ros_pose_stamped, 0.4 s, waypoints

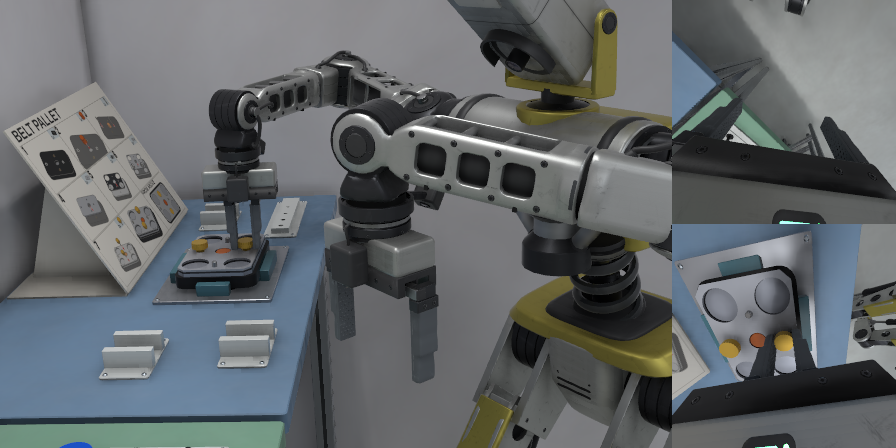R 273 -424 908, 0 0 -100, -80 60 -1, 23. L 437 128 982, 0 0 -100, 0 100 0, 110. Base. Camera 919 752 1373, -54 -78 -32, -81 59 -5
right_pose: {position: {x: 0.2726, y: -0.4242, z: 0.9077}, orientation: {x: -0.449, y: 0.893, z: -0.002, w: 0.001}}
right_gripper: {position: 0.0233}
left_pose: {position: {x: 0.4370, y: 0.1282, z: 0.9818}, orientation: {x: 0.000, y: 1.000, z: 0.000, w: 0.000}}
left_gripper: {position: 0.1100}
base: {forward: 0.0000, left: 0.0000, turn_left: 0.000}

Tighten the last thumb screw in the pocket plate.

right_pose: {position: {x: 0.2726, y: -0.4239, z: 0.9085}, orientation: {x: -0.770, y: 0.638, z: -0.001, w: 0.001}}
right_gripper: {position: 0.0333}
left_pose: {position: {x: 0.4370, y: 0.1284, z: 0.9818}, orientation: {x: 0.000, y: 1.000, z: 0.000, w: 0.000}}
